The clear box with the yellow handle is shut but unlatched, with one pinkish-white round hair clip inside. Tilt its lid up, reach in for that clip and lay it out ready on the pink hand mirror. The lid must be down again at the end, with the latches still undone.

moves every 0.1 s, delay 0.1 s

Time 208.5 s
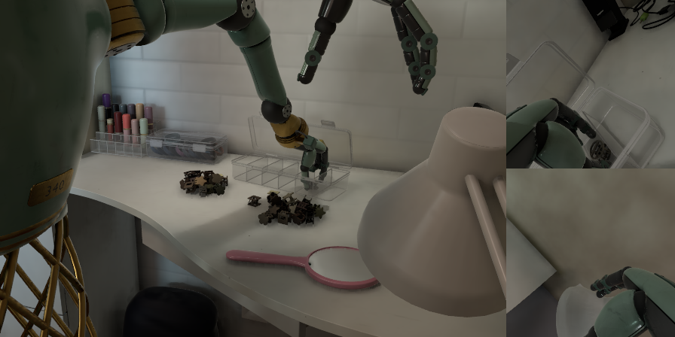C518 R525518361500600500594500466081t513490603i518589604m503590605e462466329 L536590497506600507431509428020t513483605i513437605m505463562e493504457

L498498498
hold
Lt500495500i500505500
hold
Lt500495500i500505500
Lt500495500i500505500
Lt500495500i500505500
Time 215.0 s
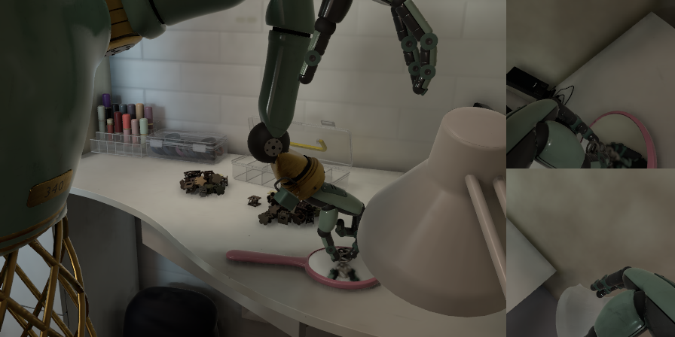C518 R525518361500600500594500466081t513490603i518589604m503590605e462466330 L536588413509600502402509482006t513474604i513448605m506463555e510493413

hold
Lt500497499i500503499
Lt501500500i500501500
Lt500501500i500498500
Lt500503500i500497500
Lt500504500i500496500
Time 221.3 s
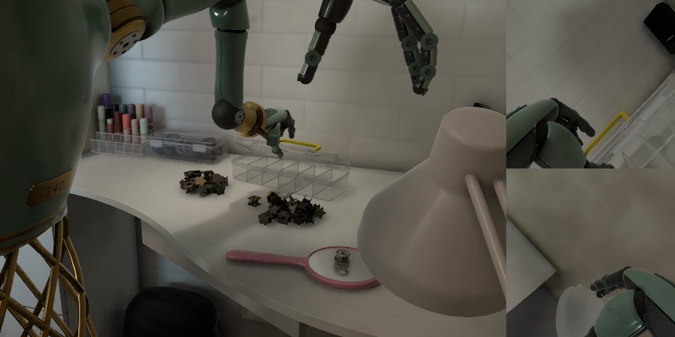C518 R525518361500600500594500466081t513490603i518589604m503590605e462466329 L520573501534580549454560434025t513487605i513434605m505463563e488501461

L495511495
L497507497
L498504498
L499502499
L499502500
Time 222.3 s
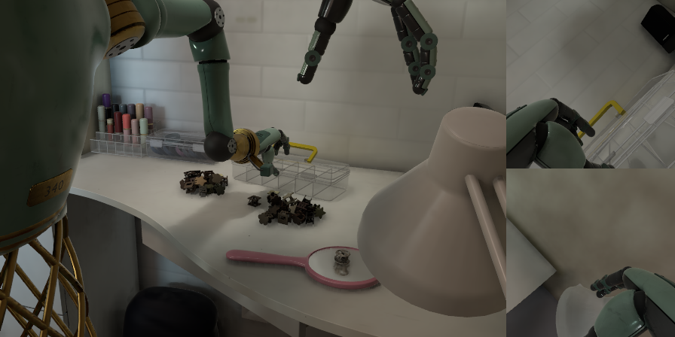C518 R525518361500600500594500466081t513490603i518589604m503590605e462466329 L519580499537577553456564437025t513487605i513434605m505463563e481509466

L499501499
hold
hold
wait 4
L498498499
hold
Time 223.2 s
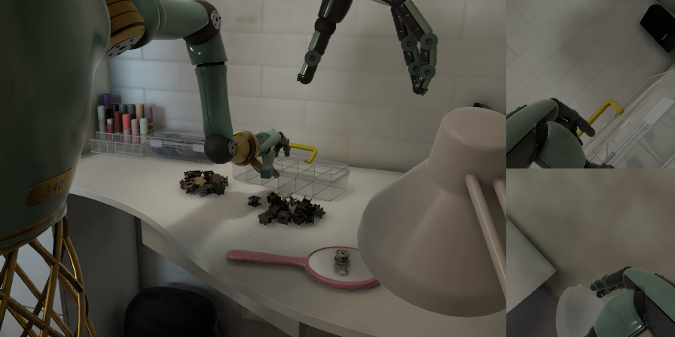C518 R525518361500600500594500466081t513490603i518589604m503590605e462466329 L519581499537577552456564437025t513487605i513434605m505463563e480510466

hold
L493497492
L488493484499500501500
L488482480496501503500
L488468481493501505500
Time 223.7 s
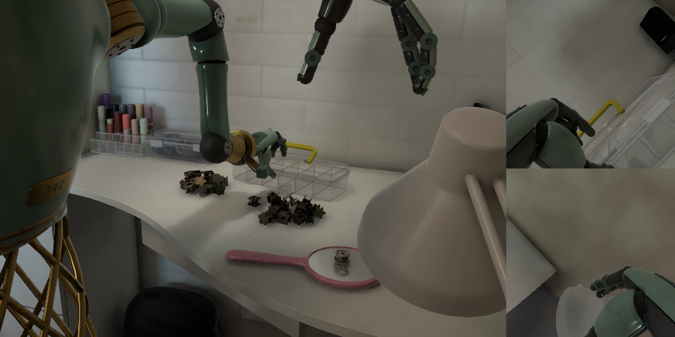C518 R525518361500600500594500466081t513490603i518589604m503590605e462466329 L516579495536578551455563436025t513487605i513434605m505463563e486504463

L487460483492500506500e526448469
L487459485492499506500
L489467488493499505500
L491477492496499503500
L495488496498499502500
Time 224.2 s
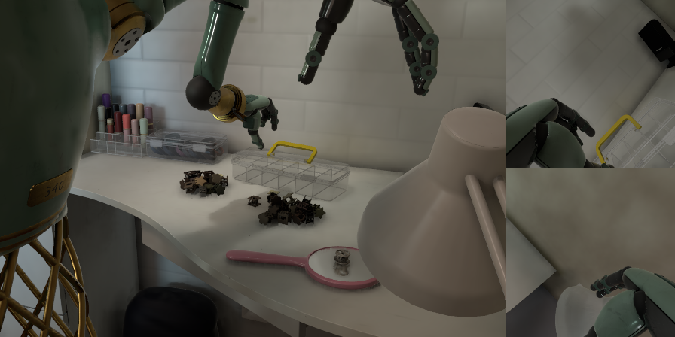C518 R525518361500600500594500466081t513490603i518589604m503590605e462466330 L510561486528587539449548429025t513487605i513434605m505463563e493481448

hold
hold
hold
hold
hold
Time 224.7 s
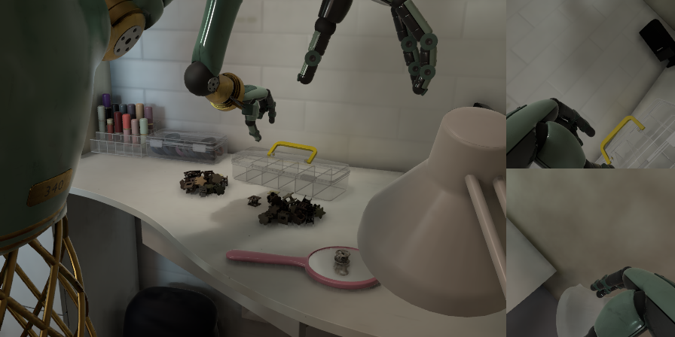C518 R525518361500600500594500466081t513490603i518589604m503590605e462466330 L509559486527588539449547428025t513487605i513434605m505463563e493480446

hold
hold
hold
hold
hold
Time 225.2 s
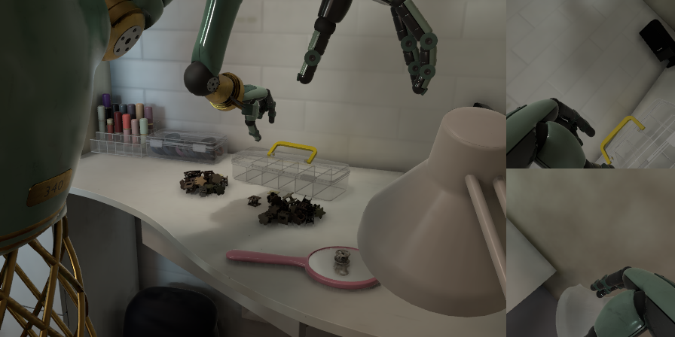C518 R525518361500600500594500466081t513490603i518589604m503590605e462466330 L509559486527588539449547428025t513487605i513434605m505463563e493480446

hold
hold
hold
hold
hold
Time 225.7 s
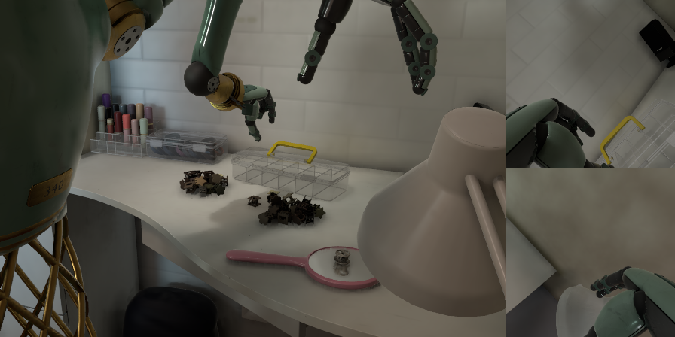C518 R525518361500600500594500466081t513490603i518589604m503590605e462466330 L509559486527588539449547428025t513487605i513434605m505463563e493480446

done
